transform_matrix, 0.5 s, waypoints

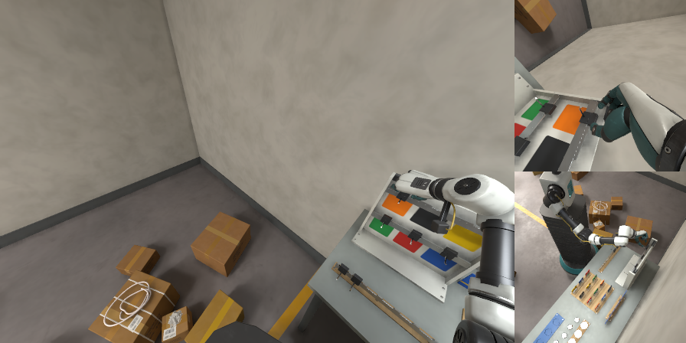R 691 -240 322, 64 -26 -72, 37 93 -1, 20, tips 14 23 124, 15 72 125, 6 44 69, -10 42 60, -22 41 53. Base. Camera 72 34 751, 72 35 -60, 43 -90 0
matrix: -0.674 0.372 0.638 0.691 0.265 0.928 -0.262 -0.240 -0.690 -0.008 -0.724 0.322; gripper: 0.020; thumb: 0.014 0.023 0.124; index: 0.015 0.072 0.125; middle: 0.006 0.044 0.069; ring: -0.010 0.042 0.060; little: -0.022 0.041 0.053
base: 0.000 0.000 0.000

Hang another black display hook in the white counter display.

matrix: -0.677 0.372 0.635 0.553 0.271 0.928 -0.255 -0.198 -0.684 0.000 -0.730 0.175; gripper: 0.021; thumb: 0.015 0.023 0.124; index: 0.015 0.071 0.125; middle: 0.006 0.043 0.074; ring: -0.010 0.040 0.066; little: -0.021 0.040 0.059
